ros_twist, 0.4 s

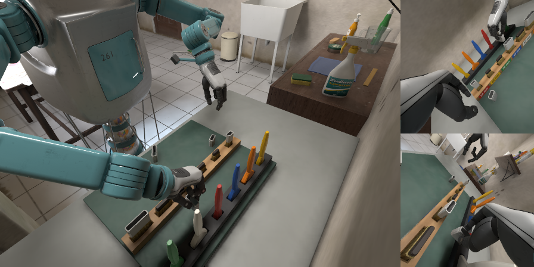R 562 -269 94, 19 0 -98, 35 94 6, 3, tips 15 33 124, 16 57 126, 7 44 66. L 474 49 158, 0 0 -100, -92 38 0, 14, tips 15 -26 124, 15 -68 125, 6 -43 74. Base. Camera 714 -502 562, -35 66 -67, 89 45 -3

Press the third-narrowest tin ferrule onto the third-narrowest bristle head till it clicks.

right_twist: {linear: {x: -0.016, y: 0.052, z: 0.016}, angular: {x: 0.02, y: 0.00, z: -0.64}}
right_gripper: {position: 0.000}
right_thumb: {thumb_x: 0.000, thumb_y: 0.000, thumb_z: 0.000}
right_index: {index_x: 0.000, index_y: 0.000, index_z: 0.000}
right_middle: {middle_x: 0.000, middle_y: 0.000, middle_z: -0.006}
left_twist: {linear: {x: 0.000, y: 0.000, z: 0.000}, angular: {x: 0.00, y: 0.00, z: 0.00}}
left_gripper: {position: 0.014}
left_thumb: {thumb_x: 0.000, thumb_y: 0.000, thumb_z: 0.000}
left_index: {index_x: 0.000, index_y: 0.000, index_z: 0.000}
left_middle: {middle_x: 0.000, middle_y: 0.000, middle_z: 0.000}
cmd_vel: {linear: {x: 0.000, y: 0.000}, angular: {z: 0.000}}
